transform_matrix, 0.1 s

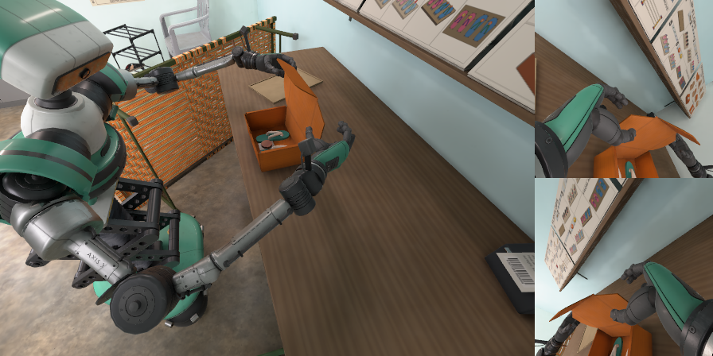R 714 -146 993, 14 99 -5, 99 -14 0, 65, tips 15 9 124, 24 89 125, 6 89 125, -10 40 66, -22 39 60. L 715 230 985, 16 -99 -3, -99 -16 1, 50, tips 15 -15 124, 23 -79 125, 7 -80 125, -10 -40 66, -21 -39 59. Base. Camera 477 -595 1369, 12 65 -75, 97 -23 -4
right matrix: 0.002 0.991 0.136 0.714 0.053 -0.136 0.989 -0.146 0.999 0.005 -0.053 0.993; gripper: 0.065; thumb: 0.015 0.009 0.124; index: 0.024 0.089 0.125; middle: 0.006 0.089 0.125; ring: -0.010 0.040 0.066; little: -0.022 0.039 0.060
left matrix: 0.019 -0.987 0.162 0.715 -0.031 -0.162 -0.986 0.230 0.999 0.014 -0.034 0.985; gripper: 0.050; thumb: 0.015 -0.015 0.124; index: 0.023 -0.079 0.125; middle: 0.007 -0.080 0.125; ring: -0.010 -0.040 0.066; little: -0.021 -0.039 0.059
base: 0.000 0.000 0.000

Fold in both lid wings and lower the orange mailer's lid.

right matrix: 0.000 0.988 0.154 0.719 0.061 -0.153 0.986 -0.128 0.998 0.010 -0.060 0.994; gripper: 0.056; thumb: 0.015 0.016 0.124; index: 0.024 0.088 0.125; middle: 0.006 0.088 0.125; ring: -0.010 0.040 0.065; little: -0.021 0.039 0.060
left matrix: 0.020 -0.986 0.166 0.719 -0.034 -0.166 -0.986 0.213 0.999 0.014 -0.037 0.986; thumb: 0.015 -0.014 0.124
